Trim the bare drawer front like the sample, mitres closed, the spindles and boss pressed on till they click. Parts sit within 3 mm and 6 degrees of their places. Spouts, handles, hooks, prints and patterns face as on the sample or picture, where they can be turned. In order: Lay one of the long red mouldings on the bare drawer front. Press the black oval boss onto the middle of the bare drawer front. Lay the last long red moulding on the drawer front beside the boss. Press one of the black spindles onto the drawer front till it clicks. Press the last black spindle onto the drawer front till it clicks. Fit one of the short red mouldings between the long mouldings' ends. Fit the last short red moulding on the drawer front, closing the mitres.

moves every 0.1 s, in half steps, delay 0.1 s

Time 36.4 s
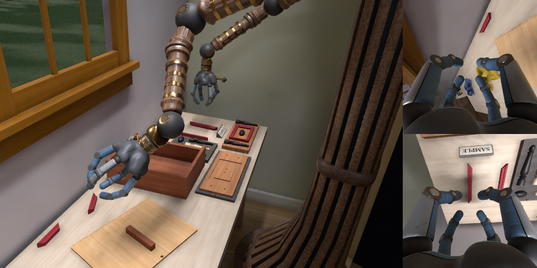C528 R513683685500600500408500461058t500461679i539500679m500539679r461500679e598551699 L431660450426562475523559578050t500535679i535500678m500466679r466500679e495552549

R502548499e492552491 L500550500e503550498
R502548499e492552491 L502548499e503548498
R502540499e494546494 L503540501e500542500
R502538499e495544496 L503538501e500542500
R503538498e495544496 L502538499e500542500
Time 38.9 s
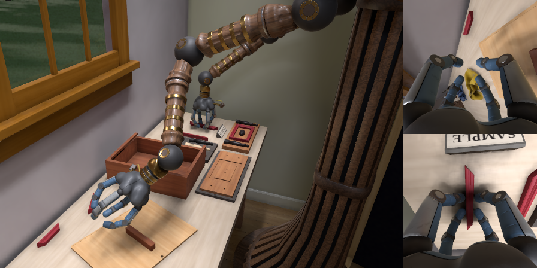C528 R513718685500600500408500461036t500472679i527500679m500527679r473500679e596584694 L430686450426562475523559578050t500535679i535500678m500466679r466500679e495579549

Rt500504500i495500500m500495500r505500500
Rt500504500i495500500m500495500r505500500
Rt500501500i498500499m500498499r502500499
Rt500502498i495499497m499495497r505501497
hold
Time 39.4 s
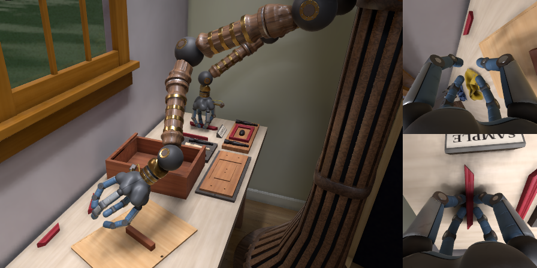C528 R513718685500600500408500461030t500475679i523501679m501524679r476499679e596584694 L430687450425562475523559578050t500535679i535500678m500466679r466500679e495579549

R502492499i496499498
R502466496502500503500e501478513
R505440492503500505500i497499499m498497499e512460528
R511422475505504513500e531452540
R518418457510510520500e542452543
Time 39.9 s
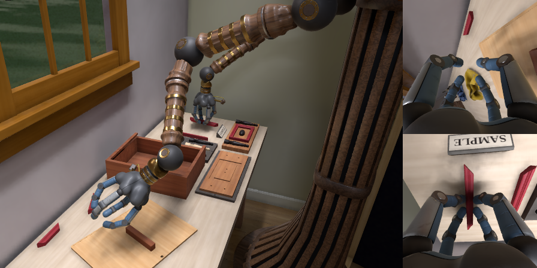C528 R514705681493600504407495463029t500475678i523501679m501523679r477499679e601576701 L430687451425562475523559578050t500535679i535500678m500466679r466500679e495579549

R525424441509516523500e548472534
R530446422505524527500
R533462406503532533500i497498498r503502498
R537476394499538538500
R540484383492542542500
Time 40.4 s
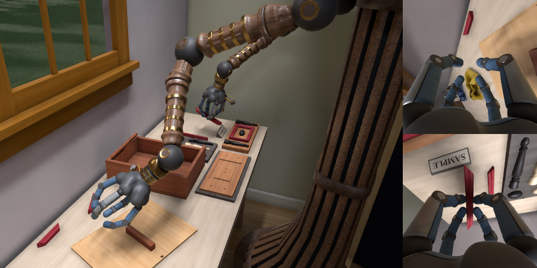C528 R521693661469594513405471485029t500475678i523501678m501523679r476499678e620582706 L431687450425562475523559578050t500535679i535500678m500466679r466500679e495579549

R541492378484542540500e602624444
R541500378477542535500e595620429
R537508378471540526500e584612418
R535516379467538519500e572598413
R536522381463538508500
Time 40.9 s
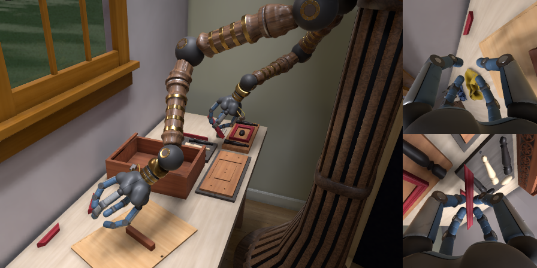C528 R530693628448585509420448530029t500475678i523501678m501523679r476499678e646612687 L431686450425562475523559578050t500535679i535500678m500466679r466500679e495579549

R536526381460536496500i497497499m497496498r504503499
R536522381463536485500
R535518384464538475500
R534506385472538468500
R532492390479538464500
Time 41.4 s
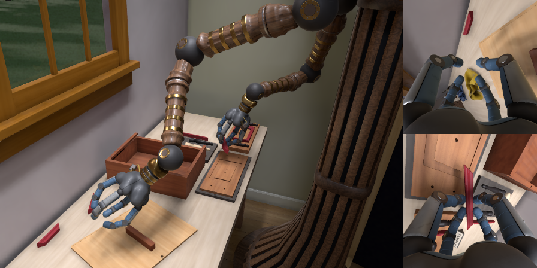C528 R540698596463593496434476571029t500475678i523500678m501523679r476499679e649631661 L430687450426562475523559578050t500535679i535500678m500466679r466500679e495579549

R530492394486536462500
R528500402494534462500
R529508404500530465500
R529526404505520469500
R527540412507510477500
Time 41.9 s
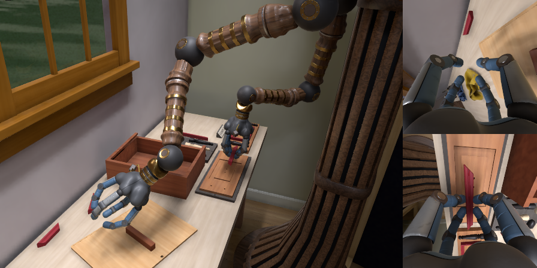C528 R548700568494600497454500589029t500475678i523500678m501523679r476499679e640643626 L430687450426562475523559578050t500535679i535500678m500466679r466500679e495579549

R519542447506504487500
R509536480
R504520500
hold
hold
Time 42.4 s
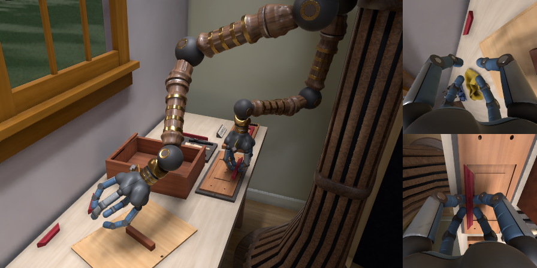C528 R551708561500600500456500590029t500475678i523500678m501523679r476499679e638644617 L430687451425562475523559578050t500535679i535500678m500466679r466500679e495579549

hold
hold
hold
hold
hold
hold
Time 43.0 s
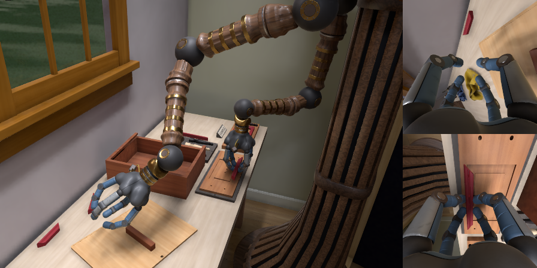C528 R551708561500600500455500590029t500475678i523500678m501523679r476499679e638644617 L430687450426562475523559578050t500535679i535500678m500466679r466500679e495579549

hold
R502500503
hold
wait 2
R500502504497502495500
R497506507496504489500
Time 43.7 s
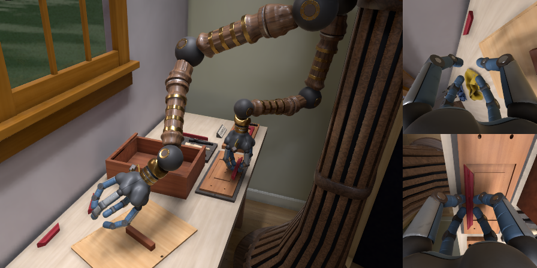C528 R551708561500600500456500590029t500475678i523500678m501523679r476499679e638644617 L430687450426562475523559578050t500535679i535500678m500466679r466500679e495579549

R496510505495502487500
R499512503496500489500
R503516501
R503516501
R503510501500500500500
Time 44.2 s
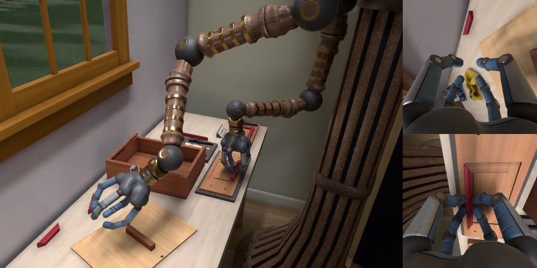C528 R550712562510599496457507590029t500475678i523500678m501523679r476499679e637644610 L430687450426562475523559578050t500535679i535500678m500466679r466500679e495579549

R503506501
R501504502502500503500
R498502501501500506500
hold
hold
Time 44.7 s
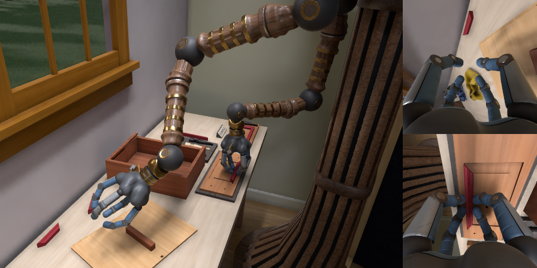C528 R549713562507600497457506590029t500474678i522500678m500522678r476499679e637644611 L430687450426562475523559578050t500535679i535500678m500466679r466500679e495579549

hold
R504502502502500508500t500501500i499499500m499499500r502502499
R507504500505500513500t500501500i500500501m501500500r501500500
R505504501503500510500t500499500i501500500m500501500r499500500
R503502501t500498500i502500500m499502500r498500500
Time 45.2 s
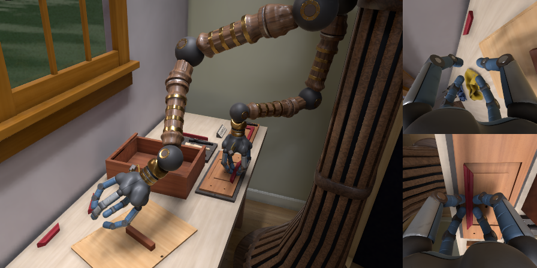C528 R550713562502600499457501590030t500474678i523500679m501523678r476499679e638644617 L430687450426562475523559578050t500535679i535500678m500466679r466500679e495579549

Rt500497500i503500500m499503500r497500500
R503500501t500497500i504500500m499504500r496501501
R504498502t500493500i509499501m499509501r490501501
R504496502t500495500i510499500m499509500r489502500
R503490501t500498500i506500500m500506500r490502500
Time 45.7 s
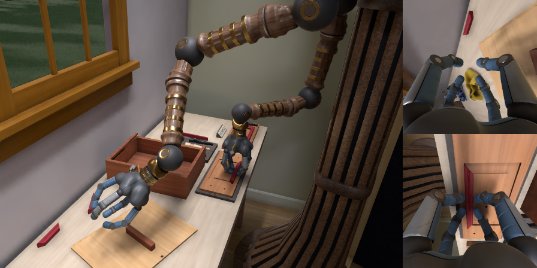C528 R550713562501600499457501590042t500468678i529500678m500529678r470499679e638644617 L430687450426562475523559578050t500535679i535500678m500466679r466500679e495579549

R503486501i502500500m500502500r498501500
R501490502
R501496502r503500500
hold
hold
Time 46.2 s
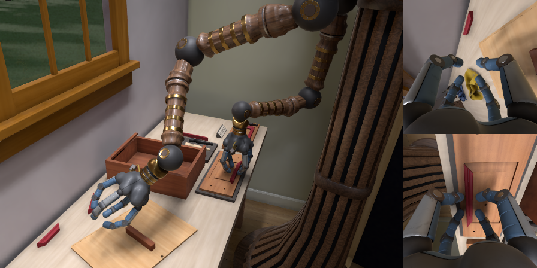C528 R550711562501600499457501590047t500467678i533500678m500533678r467500679e638644617 L430687450426562475523559578050t500535679i535500678m500466679r466500679e495579549

R500470507499500503500t500495500i505500500m500505500r496500500
R494444517498498508500
R480444549495486519500
R467456578492474530500
R459470595498460536500e519472626
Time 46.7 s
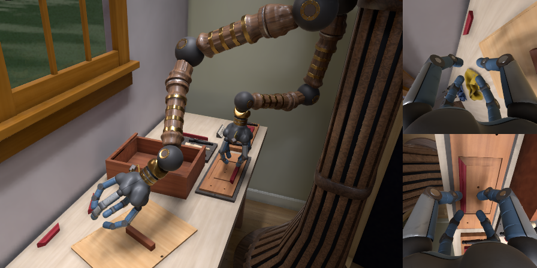C528 R544700571488599496448497585056t500462679i538500678m500538678r463500679e639641633 L430687450426562475523559578050t500535679i535500678m500466679r466500679e495579549

R458488597506450538500e520464623
R454498599514442536500e508454623
R446500604524438532500
R435500606531436525500
R424500603535436512500
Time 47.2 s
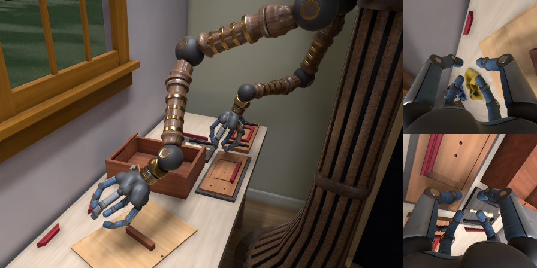C528 R528699599461592497416466543056t500462679i538500678m500538678r463500679e638629665 L431687450425562475522559578050t500535679i535500678m500466679r466500679e495579549

R418498593534438498500e402436574
R419498576527446486500e383432558
R422496560521452481500e393448527
R422494553517452478500e408472494
R424496552512452474500e410482474
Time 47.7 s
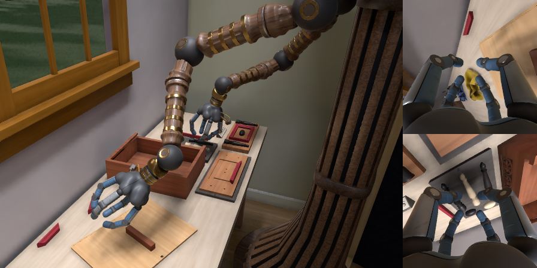C528 R504699621476597502404477482056t500462679i538500678m500538678r463500679e611614676 L430687450426562475523559578050t500535679i535500678m500466679r466500679e495579549

R424496552510452471500e402480465
R426502548504462472500e397470464
R432512545500476477500e396458466
R436516545500486481500
R454522532500492488500
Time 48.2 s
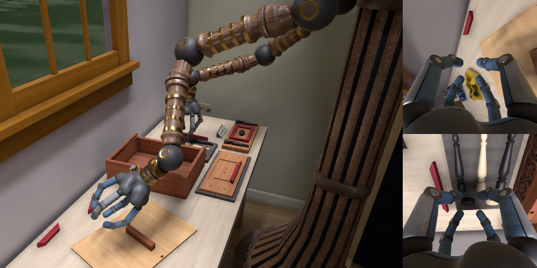C528 R487702633499600500410499457056t500462679i538500678m500538678r463500679e584605667 L430687450426562475523559578050t500535679i535500678m500466679r466500679e495579549

R478528518
R496520509
hold
hold
hold
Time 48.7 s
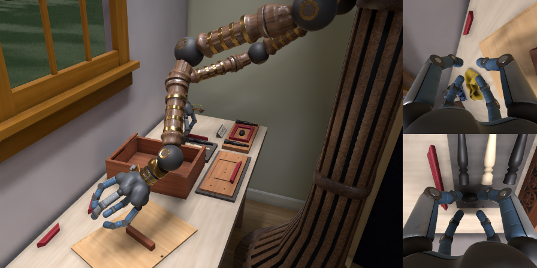C528 R484706635500600500410500456056t500462678i538500678m500538678r463500679e580604663 L431687450425562475522559578050t500535679i535500678m500466679r466500679e495579549

R501500502
hold
R503498501
hold
hold
hold
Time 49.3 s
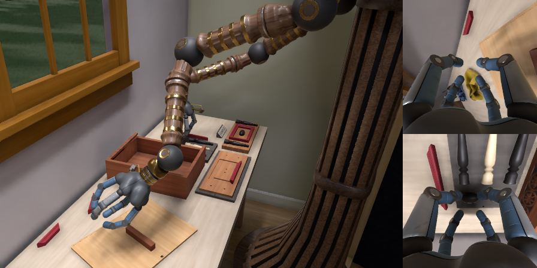C528 R483706635500600500410500456056t500462678i538500678m500538678r463500679e580604663 L430687450426562475523559578050t500535679i535500678m500466679r466500679e495579549

R503510501t500504500i496500500m500496500r505500500
R504524500
R504532500t500504500i496500500
R503532498t500504500i496500500m500496500r505500500
R504526500t500504500i496500500m500496500r505500500
R503516501t500504500i496500500m500496500r505500500
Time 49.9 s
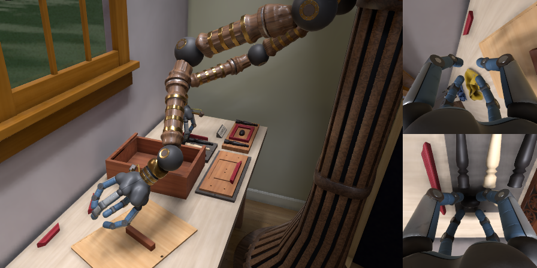C528 R484713635500600500410500456046t500468679i533500679m500533678r469500679e579606659 L430687450426562475523559578050t500535679i535500678m500466679r466500679e495579549

R503506501t500504500i496500500m500496500r505500500
Rt500504500i496500500m500496500r504500500
Rt500504500i496500500m500496500r505500500
Rt500499500i501500500m500499500r500499500
Rt500503498i494500497m500495497r506500497
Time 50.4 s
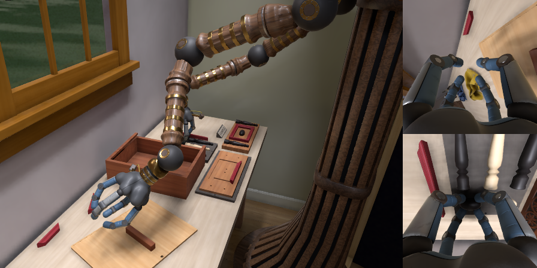C528 R483714635500600500410500456037t500472679i529500679m500528679r473500679e579606659 L430687450426562475523559578050t500535679i535500678m500466679r466500679e495579549

Rt500508496i488500494m500489494r512500494
Rt500511495i483500493m500485493r517500492
Ri484501493
Rm501487494
Ri485501493
Rm502488495
R503498501
R503496501
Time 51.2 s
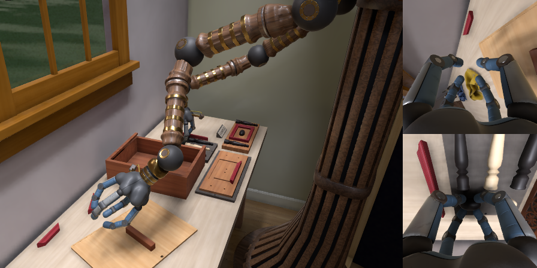C528 R484714635500600500410500456033t500474678i528499678m499526678r475501678e579606659 L430687450426562475523559578050t500535679i535500678m500466679r466500679e495579549

R503488501
R503480501m503488494r515498493
R503474501e494488510
R504470500e499488514
R512456497499500503500e514494524
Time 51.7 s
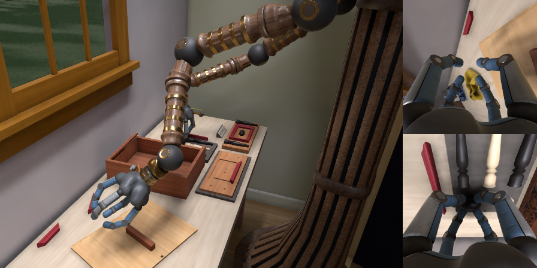C528 R483709635500600500410500456033t500474678i528499678m499526678r475501678e579605662 L430687450426562475523559578050t500535679i535500678m500466679r466500679e495579549

R526446494501500506500e532500534
R550454486501500513500r515497492e563516544
R570470477502500520500e580518552
R579478472503500524500e577500563
R591486469504500526500e572478574
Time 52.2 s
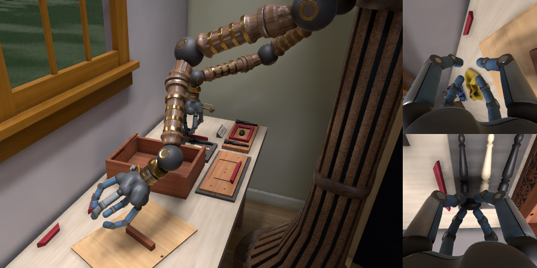C528 R496699630484599502411487456033t500474678i528499678m499526678r475501678e598607677 L431687450425562475523559578050t500535679i535500678m500466679r466500679e495579549

R607498464503500528500e573470573
R618504455499498526500i484503492m504488494r515496492e588494550
R622502446499498522500e598520523
R609500426495498512500e576530499
R589498407492498502500e533524485
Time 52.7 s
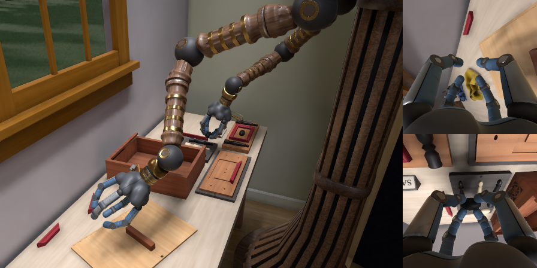C528 R526698616463593502417468455033t500474678i528499678m499526678r475501678e622608687 L431686450425562475522559578050t500535679i535500678m500466679r466500679e495579549

R562500393491498489500e476520472
R539500381491498477500e438528451
R519500379494498471500
R513500385498498466500
R513504392503500466500
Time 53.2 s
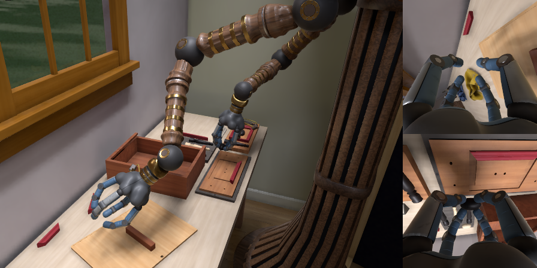C528 R536698585482598497412482456033t500474678i528499678m499526678r475500678e609617672 L430687450426562475523559578050t500535679i535500678m500466679r466500679e495579549

R512516400504500472500
R510526408505500476500
R507534438503500486500m505488494r515495492e472524426
R506538471e499518459
R503526493e508510486
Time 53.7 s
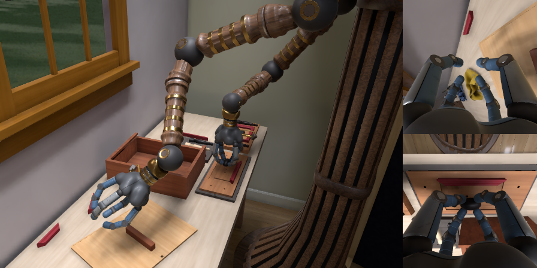C528 R539706565500600501410501456033t500474678i528499678m499526678r475500678e598624650 L430687450426562475523559578050t500535679i535500678m500466679r466500679e495579549

hold
hold
hold
hold
hold
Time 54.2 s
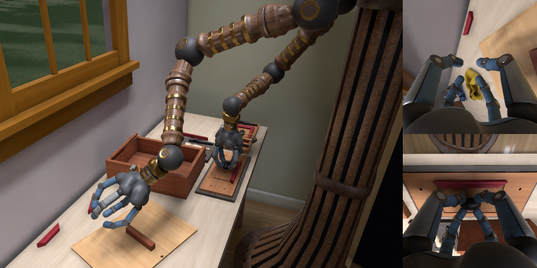C528 R539707565500600500410500456033t500474678i528499678m499526678r475500678e598625650 L430687450426562475523559578050t500535679i535500678m500466679r466500679e495579549

R501508502500500500500
R499516503
R499516503499500498500
R501512502
R503512501i484504492m506489494r514494492
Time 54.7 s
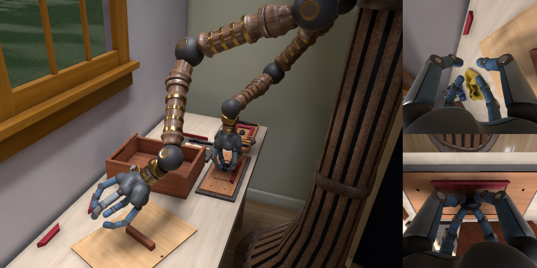C528 R538711565501600500410501456033t500474678i528499678m499526678r475500678e599625649 L430687450426562475523559578050t500535679i535500678m500466679r466500679e495579549

R503514501
R501510502
hold
hold
R501502502t500513493i479504489m506485492r519495490
R501504502t500522487i467504479m505472483r531495480
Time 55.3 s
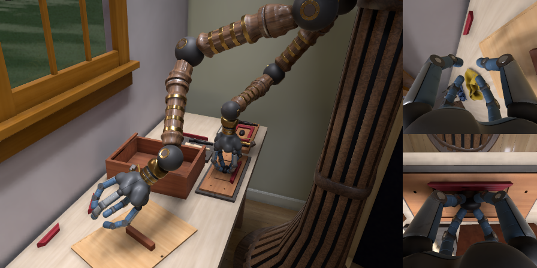C528 R539713565501600500410501456032t500474678i528499678m500526677r476500678e599626648 L430687450426562475523559578050t500535679i535500678m500466679r466500679e495579549

R501506502t500529482i458504471m505463476r540495472
R501506502i458504471m505463476
R501510502t500528482r540495472
R501514502i459505471m506464476
R501516502
R501522502i460502472m501462473r540500471
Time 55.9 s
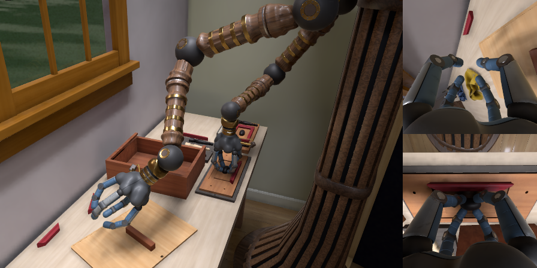C528 R539714565501600499410500456030t500475677i526498677m499524676r476500677e599626648 L431687450425562475523559578050t500535679i535500678m500466679r466500679e495579549

R501526502
R501528502
hold
R500528500
hold
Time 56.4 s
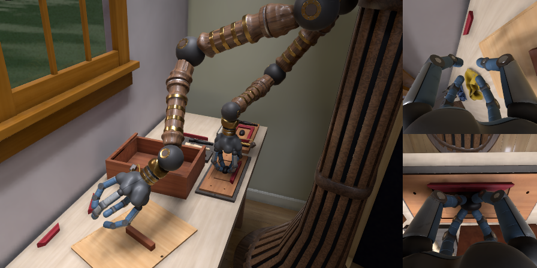C528 R539714565501600500410501456029t500476676i524495676m496524676r477502676e599626648 L431687450425562475522559578050t500535679i535500678m500466679r466500679e495579549

hold
R500520500t500514492i479503489m502480489r521499488
R500510500t500499500i499500500m500499500r501500500
R501506502i501500500m500501500r499500500
R501502502t500499500i501501500m501502500r499500500
R501500502t500499500i501501500m501502500r499501500
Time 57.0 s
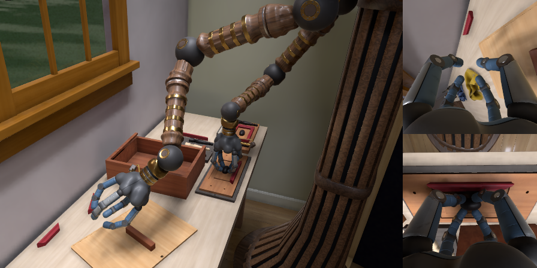C528 R539714565501600500410501456033t500473677i526493676m496525676r475501677e599626648 L430687450426562475523559578050t500535679i535500678m500466679r466500679e495579549

R501498502r499501500
R501492502t500500499i501502499m500501500
R503488501i500502499
Rt500501499
Ri500501500m500501500r498500500
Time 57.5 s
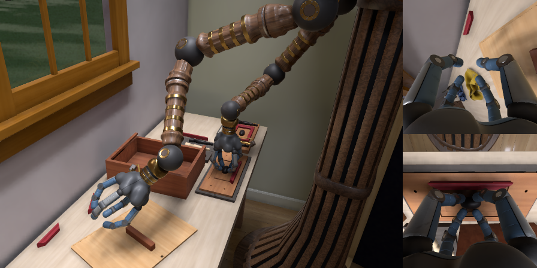C528 R538712565501600500410500456035t500472676i528495676m496526676r474502677e599626648 L430687450426562475523559578050t500535679i535500678m500466679r466500679e495579549

Rt500498502i502502502m502503502r495499501
Rt500497502i504503502m503505502
R503494501t500494502i507503502m503507502r493499501
R501470506499500503500t500492501i509503501m502509501r491499501
R499444517498500508500i507502501e499482538
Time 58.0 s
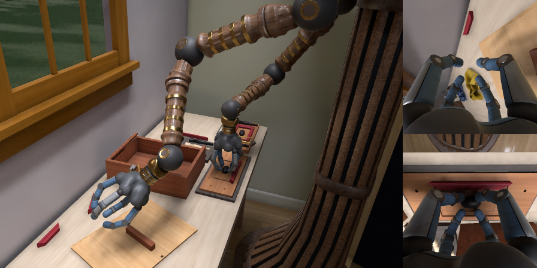C528 R538710566500600499410500456049t500466679i534499678m500534678r466501678e600626650 L430687450426562475523559578050t500535679i535500678m500466679r466500679e495579549

R496444544496500516500t500496500m500505501e508468572
R493456574494500525500t500498500e532464593
R491468591494500529500m500501500e557466599
R491482606496500533500e569464596
R489494614501502532500e575460590
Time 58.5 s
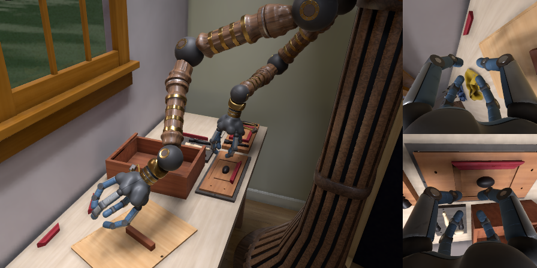C528 R535699586476597495413476456058t500461679i538500679m500538679r461500679e611616674 L430687450425562475523559578050t500535679i535500678m500466679r466500679e495579549

R481498621506502529500e564458576
R473500623509502523500e547456563
R460500621511502510500
R450500619511502496500
R435500613509502483500
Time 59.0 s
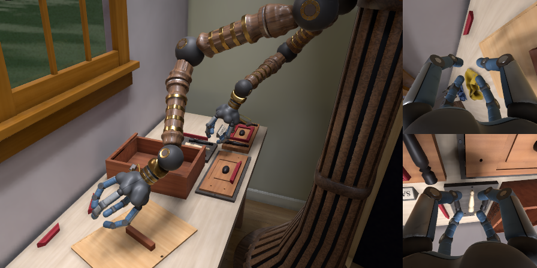C528 R525698619462592503417467455058t500461679i538500679m500538679r461500679e620604690 L431686450425562475522559578050t500535679i535500678m500466679r466500679e495579549

R425498608504502472500
R421498603500502465500e400438508
R422502595496500463500e393442492
R430514581492500467500e406464475
R440530568494500474500
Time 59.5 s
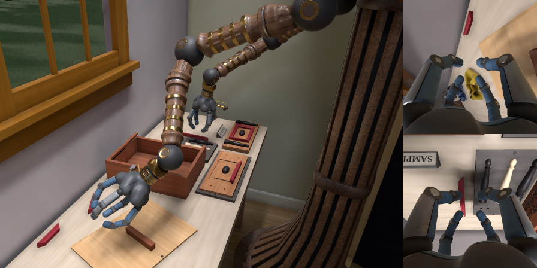C528 R505701647492600502411494456058t500461679i538500679m500538679r461500679e596590690 L430687451426562475523559578050t500535679i535500678m500466679r466500679e495579549

R461540549497500483500
R485542525499500494500
R501532509
hold
hold
